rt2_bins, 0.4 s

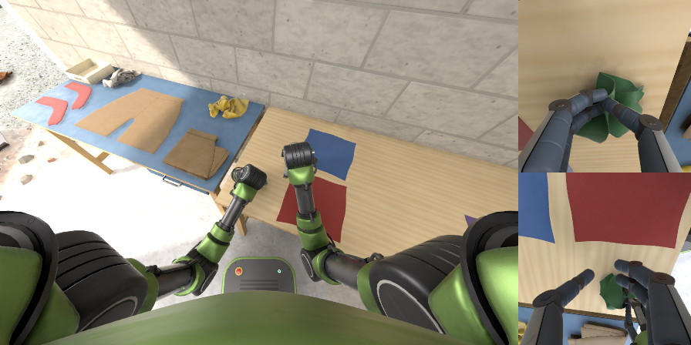R 501 -128 152, 9 0 -100, -97 21 -9, 28, tips 0 -23 146, 12 22 147, -12 22 147. L 488 62 38, 20 -8 -98, 56 83 4, 0, tips 0 4 141, 12 -5 144, -12 -6 144. Base. Head 0 58. Camera 102 0 771, 53 0 -85, 0 -100 0

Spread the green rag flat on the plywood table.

0 135 120 131 135 126 132 190 128 126 128 128 129 128 128 129 128 131 132 156 136 125 117 255 128 128 128 128 128 128 128 128 128 128 128 128 128 128
